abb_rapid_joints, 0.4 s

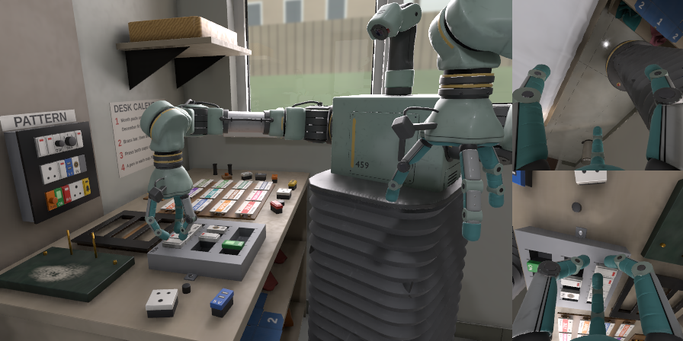R joints 95 47 -89 98 -124 115 -90, 512 -270 94, 0 0 -100, 21 -98 0, 26, tips 0 -22 147, 17 10 146, -17 10 146. L joints 121 50 -92 124 -102 119 -55, 358 220 229, 0 0 -100, 0 -100 0, 142, tips 0 82 147, 71 -41 147, -71 -41 147. Torso joints 243. Base. Camera 860 338 398, -68 -69 -24, -70 71 -3
T_ROB_R: MoveAbsJ [94.8,47.2,-89.3,97.6,-124.5,114.8,-89.5], vmax, fine, tool0;
T_ROB_R: g_MoveTo 25.5;
T_ROB_R: Set_thumb [0.0,-22.1,146.6];
T_ROB_R: Set_index [17.5,9.8,146.2];
T_ROB_R: Set_middle [-17.5,10.1,146.0];
T_ROB_L: MoveAbsJ [121.1,50.5,-92.2,124.4,-101.8,119.2,-55.2], vmax, fine, tool0;
T_ROB_L: g_MoveTo 142.1;
T_ROB_L: Set_thumb [0.0,82.0,146.6];
T_ROB_L: Set_index [71.1,-41.0,146.5];
T_ROB_L: Set_middle [-71.1,-41.0,146.5];
Set_torso [243.4];
Set_base [0.0,0.0,0.0];

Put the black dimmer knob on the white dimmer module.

T_ROB_R: MoveAbsJ [86.2,34.0,-84.3,89.4,-131.1,114.2,-51.1], vmax, fine, tool0;
T_ROB_R: g_MoveTo 32.2;
T_ROB_R: Set_thumb [0.0,-23.7,147.3];
T_ROB_R: Set_index [20.3,11.5,147.0];
T_ROB_R: Set_middle [-20.3,12.2,146.8];
T_ROB_L: MoveAbsJ [121.1,50.4,-92.2,124.5,-101.8,119.2,-55.0], vmax, fine, tool0;
Set_base [-0.2,0.0,0.0];
